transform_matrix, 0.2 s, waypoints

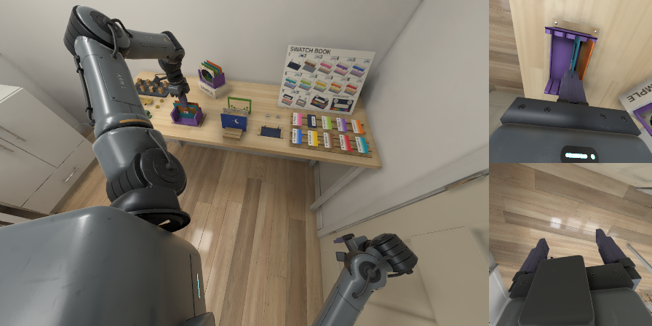R 534 6 800, 0 0 -100, 0 -100 0, 94. L 60 830 915, -1 0 -100, 43 90 0, 1. Base. Head 75 57. Camera 178 67 1461, 14 52 -84, 97 -25 0
right matrix: 1.000 0.000 0.000 0.534 0.000 -1.000 0.000 0.006 0.000 0.000 -1.000 0.800; gripper: 0.094
left matrix: -0.904 0.427 -0.005 0.060 0.427 0.904 -0.002 0.830 0.004 -0.004 -1.000 0.915; gripper: 0.001
base: 0.000 0.000 0.000
head: 1.314 1.001

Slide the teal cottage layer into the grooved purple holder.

left gripper: 0.013
